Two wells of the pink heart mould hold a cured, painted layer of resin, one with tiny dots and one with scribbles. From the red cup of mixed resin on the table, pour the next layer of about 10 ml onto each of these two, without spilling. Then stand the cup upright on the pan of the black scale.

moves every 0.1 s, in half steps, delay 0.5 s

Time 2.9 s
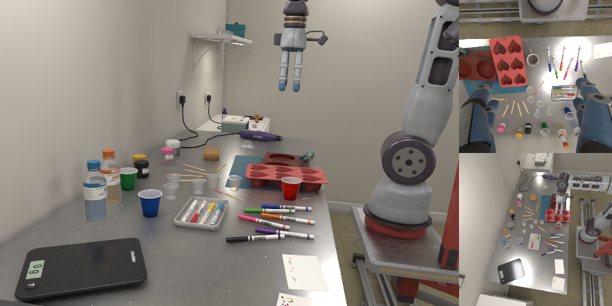C515 R543517520500600500483500401126t518426647i518574647m482574647r482426647e632454489

hold
B500505500
B500517500
B500532500
B500546500
B500554500
B500556501
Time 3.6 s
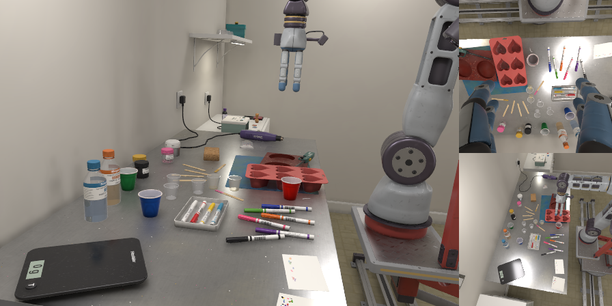C515 R543517520500600500483500401126t518426647i518574647m482574647r482426647e632454489

B500552501
B500543500
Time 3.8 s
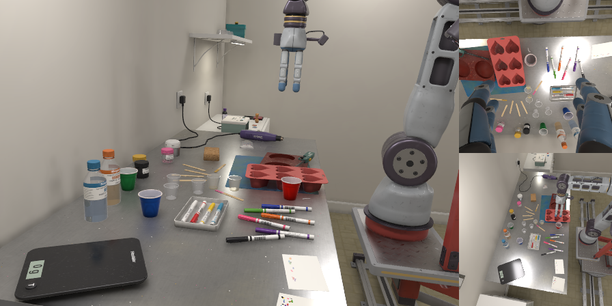C515 R542517514500600500483500401126t518426647i518574647m482574647r482426647e631454483

B500529500
B500513500
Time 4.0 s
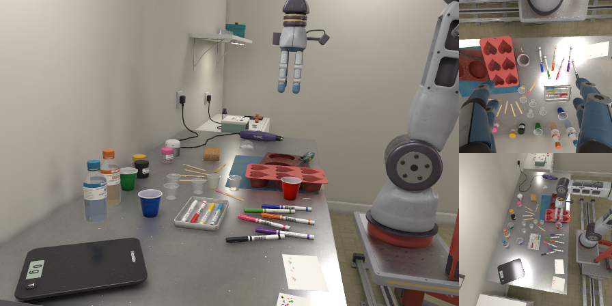C515 R541517506500600500483500401126t518426647i518574647m482574647r482426647e630454477

hold
hold
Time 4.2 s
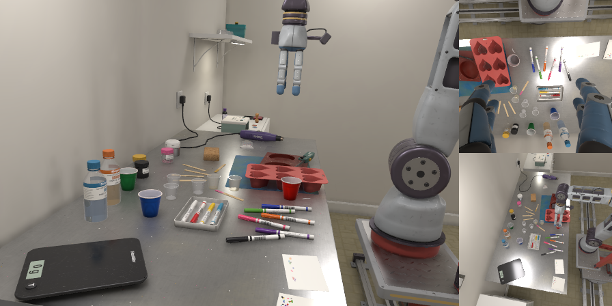C515 R538517491500600500483500401126t518426647i518574647m482574647r482426647e627454460

hold
hold
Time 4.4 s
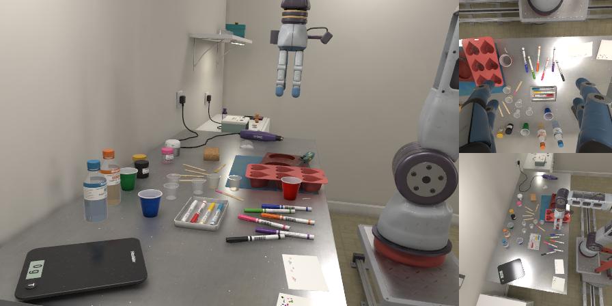C515 R537517484500600500483500401126t518426647i518574647m482574647r482426647e626454453

hold
R503512508500508500500t500503500i500497500m500497500r500503500
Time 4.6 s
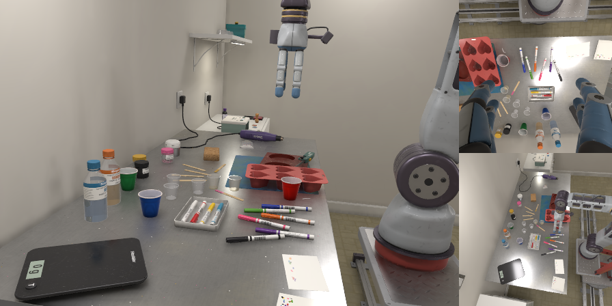C515 R537517483500600500483500401126t518426647i518574647m482574647r482426647e626454452

R506526517500518500500t500506500i500494500m500494500r500506500
R509538525500526500500t500509500i500491500m500491500r500509500
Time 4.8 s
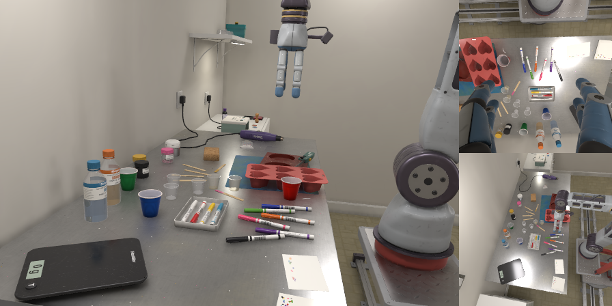C515 R537517483500600500483500401126t518426647i518574647m482574647r482426647e626454453

R512544530500530500500t500510500i500490500m500490500r500510500
R511550533500534500500t500509500i500490500m500490500r500510500
R512554535500536500500t500507500i500489500m500489500r500511500
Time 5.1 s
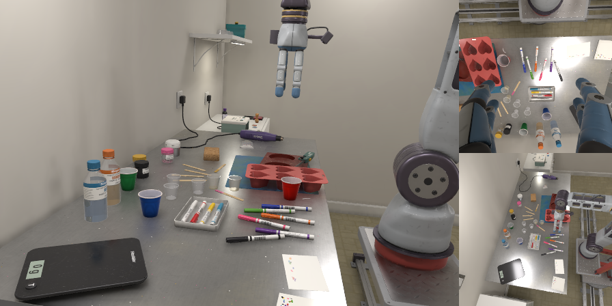C515 R537517484500600500483500401126t518426647i518574647m482574647r482426647e626454452

R513554536502538499500t500505500i500489500m500489500r500511500
R513554536502538499500t500505500i500489500m500489500r500511500
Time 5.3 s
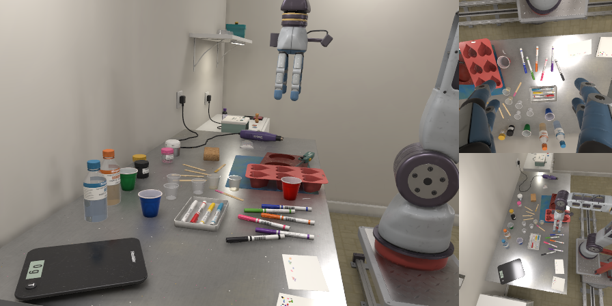C515 R537520485500600500477500403125t518429647i518570647m482570647r482430647e625454452

R512554535500536500500t500506500i500489500m500489500r500511500
R512554535500536500500t500507500i500489500m500489500r500511500
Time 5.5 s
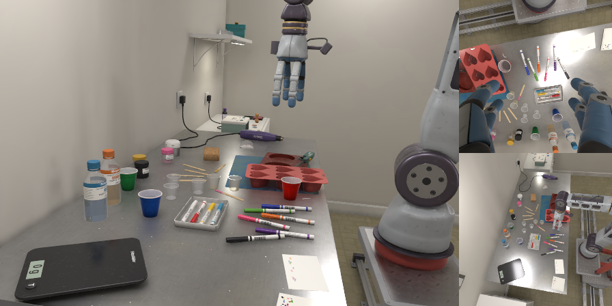C515 R538525488500600500467500406112t518436647i518564647m482564647r482436647e625454452

R512552535500538500500t500508500i500496500m500496500r500504500
R512552535502538499500t500509500i500496500m500496500r500504500
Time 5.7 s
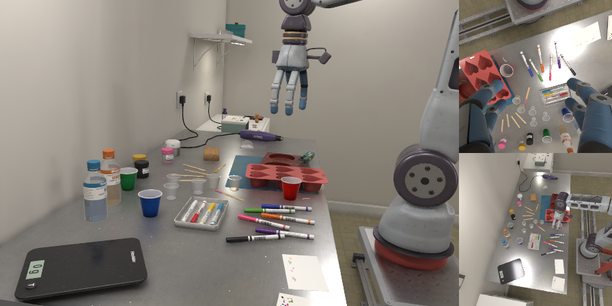C515 R540532493500600500451500413098t518442647i518556647m482556647r482444647e623454452

R513554536502536499500t500509500
R513554536500536500500t500505499i500486498m500486498r500514498
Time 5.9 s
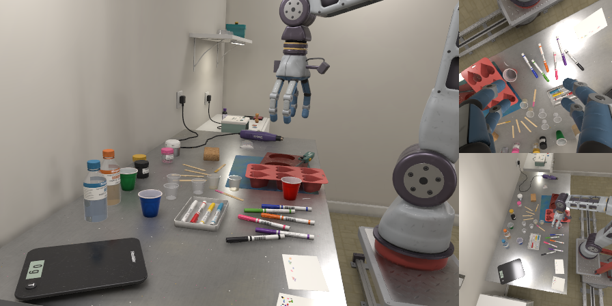C515 R541538497500600500440500420088t518445647i518549647m482549647r482451647e621454452

R512554535500538500500t500498500i500499500m500499500r500501500
R512552535503538501500t500499500
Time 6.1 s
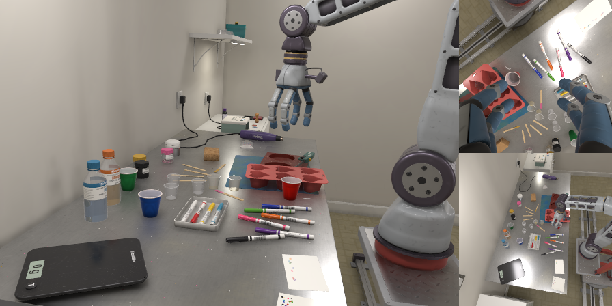C515 R542543500500600500429500429077t518450647i518543647m482543647r482457647e618453454

R512552535502536499500t500502500i500505500m500505500r500495500
R512550535500534500500
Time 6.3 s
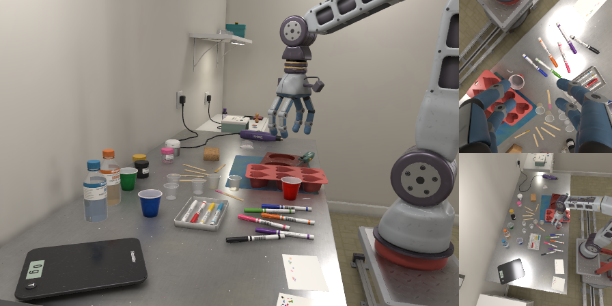C515 R544549504500600500420500440070t518455647i518542647m482542647r482458647e615453455

R510550531500532500500i500501500m500501500r500499500
R511542529503530501500
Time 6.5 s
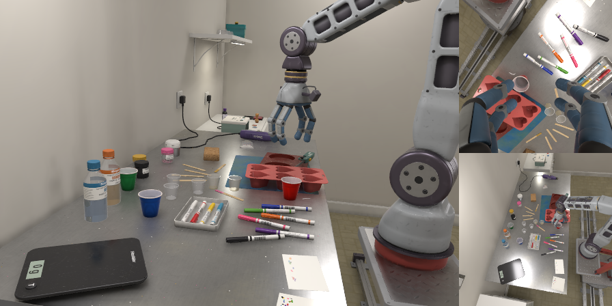C515 R545553507500600499415500448063t518459647i518538647m482538647r482462647e614453456

R509538525502526499500
R508532521500524500500
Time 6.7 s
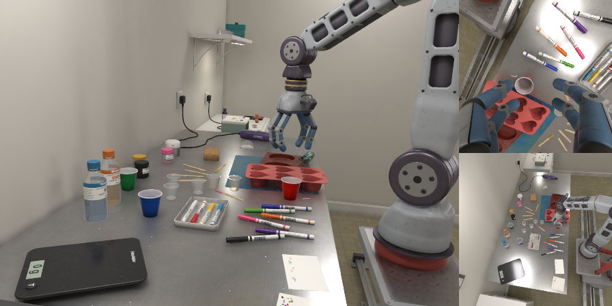C515 R546560512500600500407500464066t518457647i518539647m482539647r482461647e609453460

R506528517500520500500
R506522513500514500500
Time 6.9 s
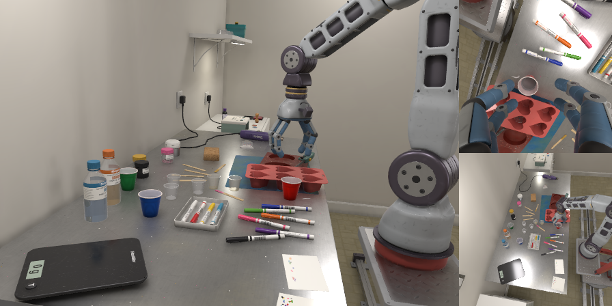C515 R548566516500600499403500476063t518460647i518539646m482539646r482461646e606454463

R503512508500508500500
hold
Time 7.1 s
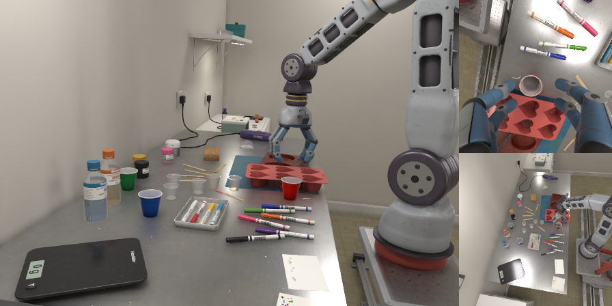C515 R548569518500600500401500484064t518460647i518540647m482540647r482460647e605454465

R500500500
hold
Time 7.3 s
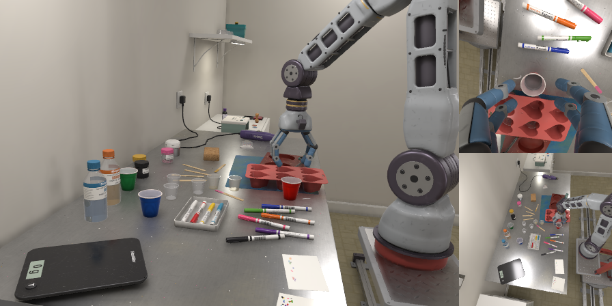C515 R549574521500600500400500495064t518460647i518540647m482540647r482460647e602454468

R500504500
R501518502
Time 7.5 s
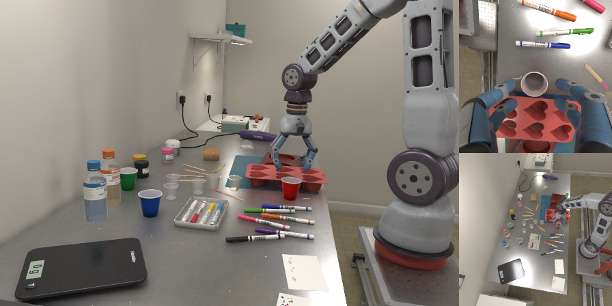C515 R550576522500600499400500499064t518460647i518540647m482540647r482460647e601455469

R501536502502500499500
R501548502
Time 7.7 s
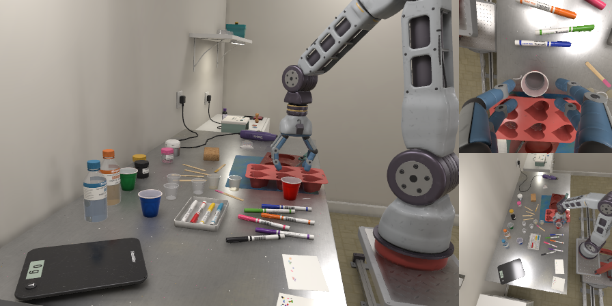C515 R550576522500600500400500500064t518460647i518540647m482540647r482460647e601455470

R501550502
R501546502
R502538499
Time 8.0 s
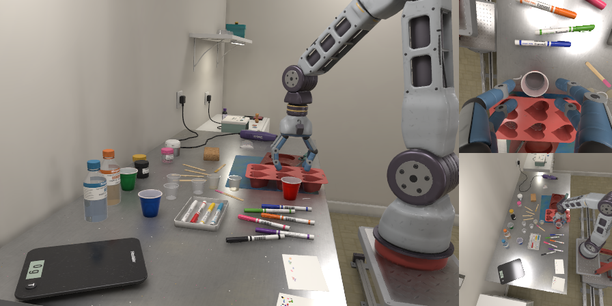C515 R550577522500600500400500500064t518460647i518540647m482540647r482460647e600455470

R502530499
R500524500
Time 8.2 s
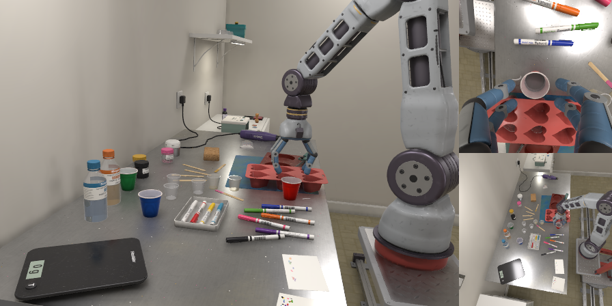C515 R550580523500600500400500500064t518460647i518540647m482540647r482460647e599455472

R500514500
hold
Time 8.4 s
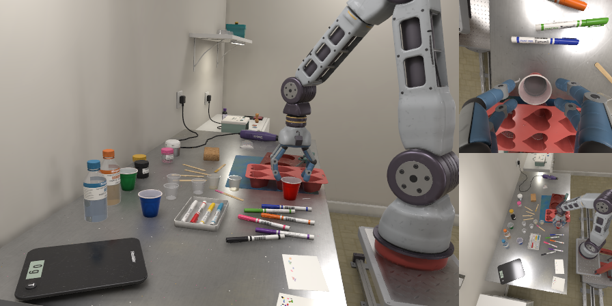C515 R550587523501600500400501500064t518460647i518540647m482540647r482460647e595457476

hold
hold
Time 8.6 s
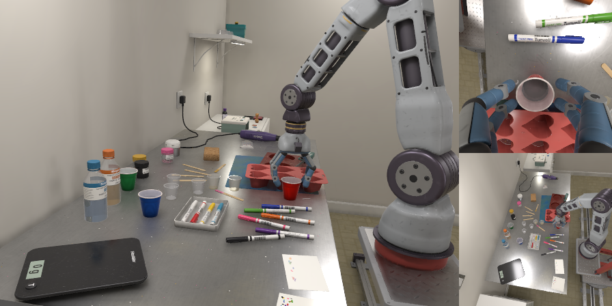C515 R550590523500600500400500500064t518460647i518540647m482540647r482460647e594457477

Rt500504500i500497500m500497500r500503500
Rt500505500i500495500m500495500r500505500
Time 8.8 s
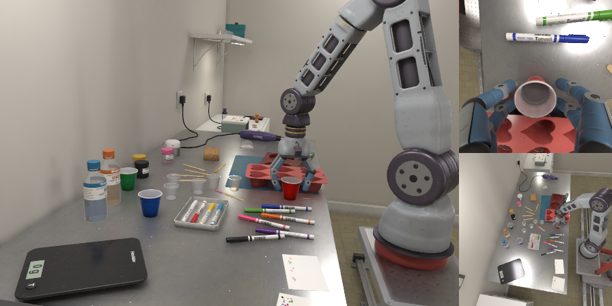C515 R550593523500600500400500500064t518460647i518540647m482540647r482460647e592458479

Rt500505500i500495500m500495500r500505500
Rt500505500i500495500m500495500r500505500
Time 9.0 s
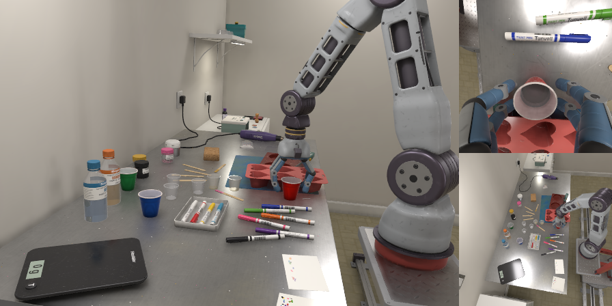C515 R550593523500600500400500500064t518460647i518540647m482540647r482460647e592458479

Rt500505500i500495500m500495500r500505500
Rt500505500i500495500m500495500r500505500
Rt500505500i500495500m500495500r500505500
Rt500505500i500495500m500495500r500505500
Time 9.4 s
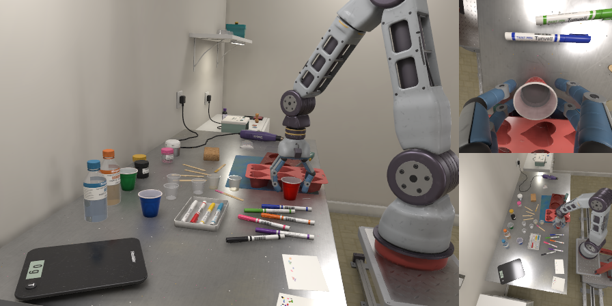C515 R550593523500600500400500500057t518464647i518537647m482537647r482463647e592458479

Rt500505500i500495500m500495500r500505500
Rt500505500i500494500m500494500r500506500
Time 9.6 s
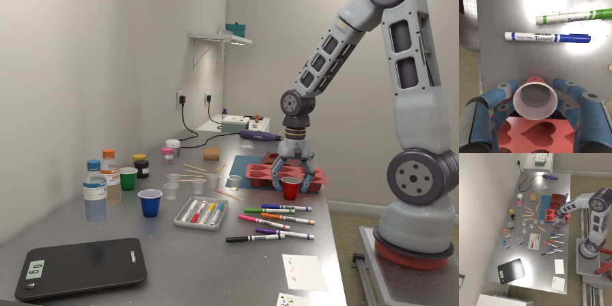C515 R550593523500600500400500500052t518467647i518535647m482535647r482465647e592458479

Rt500505500i500494500m500494500r500506500
Rt500499500i500500499m500499500r500506500
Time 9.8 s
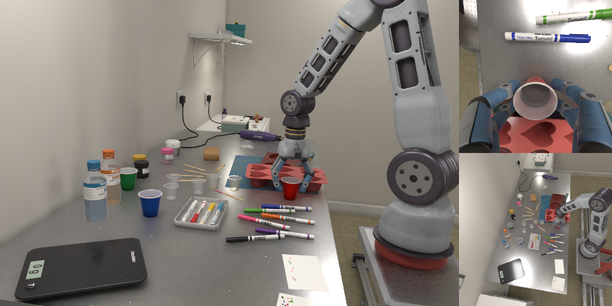C515 R550593523500600500400500500046t518470647i518532647m482532647r482468647e592458479

Rt500503499i500496499m500496499r500503499
Rt500506498i500491497m500492497r500507497
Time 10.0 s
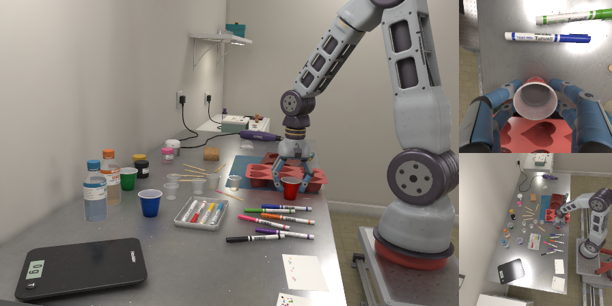C515 R550593523500600500400500500040t518473647i518529647m482529647r482471647e592458479

Rt500505499i500493499m500493498r500504498
hold
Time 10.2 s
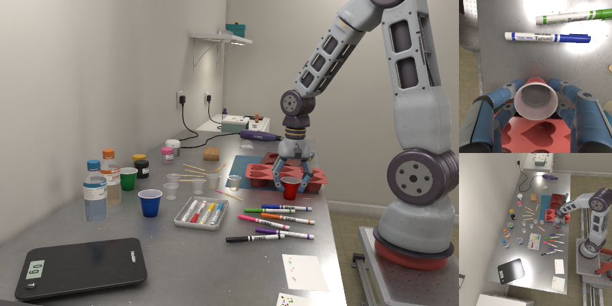C515 R550593523500600500400500500036t518475647i518527647m482526647r482474647e592458479

Rm500495499r500504499
Rr500505499
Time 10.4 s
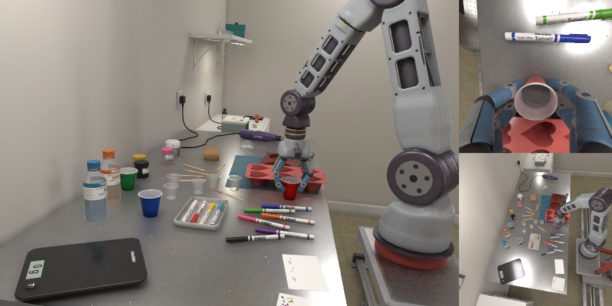C515 R550593523500600500400500500037t518474647i518527647m482526647r482475647e592458479

hold
R500488500
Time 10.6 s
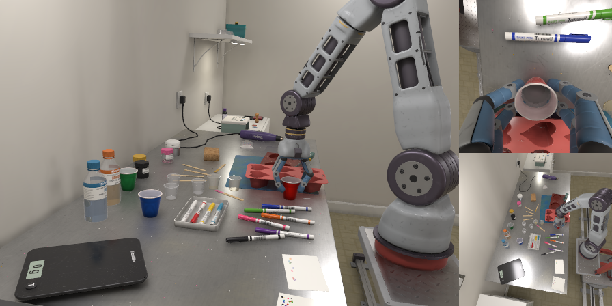C515 R550593523500600500400500500034t518476647i518526646m482525646r482476646e592458479

R498466501
R499442503
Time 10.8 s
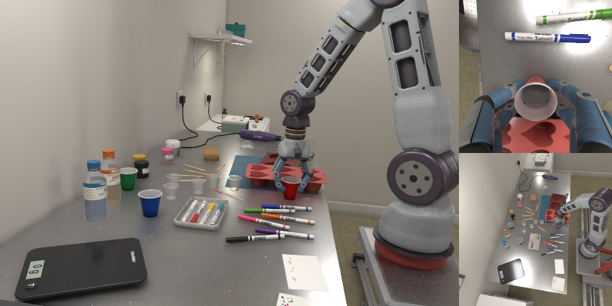C515 R550593523500600500400500500034t519476647i518525647m482525646r482475646e592458479

R501424506498500501500
R513430518489500502500
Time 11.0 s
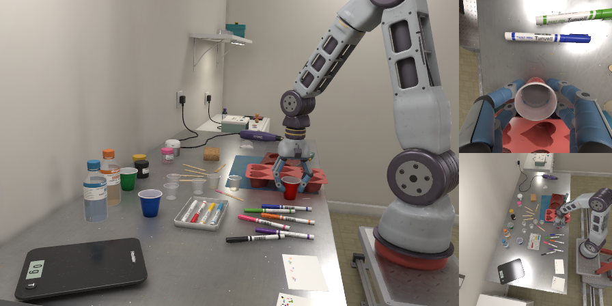C515 R550593523500600500400500500034t519476647i518525647m482525646r482476646e592458479

R530452540477500500500i500494498
R542480559468500499500t500505499i500493498m500494499r500506499
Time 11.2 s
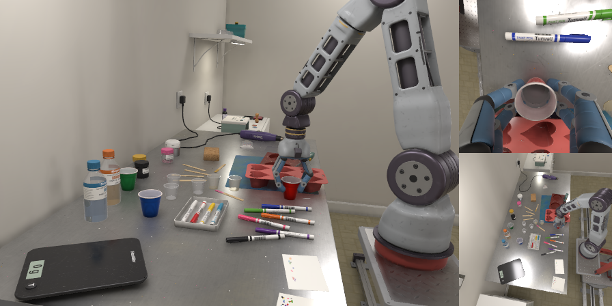C515 R550591523500600500400500500034t519476647i518525647m482525646r482476646e593457477

R545498564465500501500
R544508562467500500500
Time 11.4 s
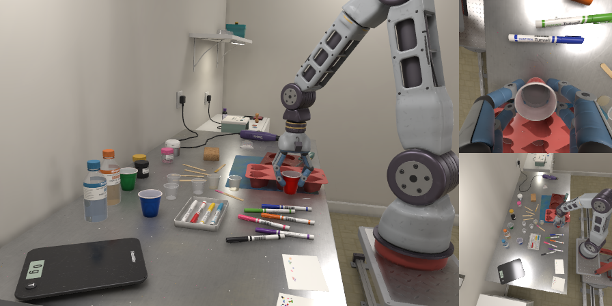C515 R550584523500600500400500500034t519476647i518525647m482525646r482476646e598456473

R542510559468500499500
R538510554471500499500
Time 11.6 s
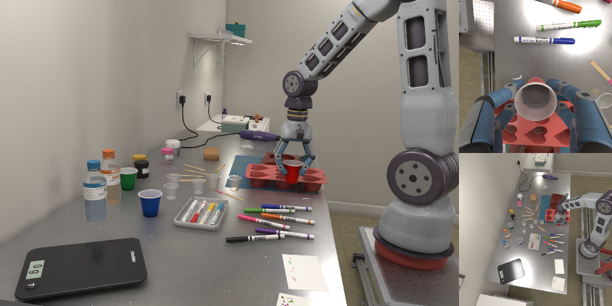C515 R552577525499600495400499500034t519476647i518525647m482525646r482476646e600455474

R535510549474500500500
R530510540477500500500
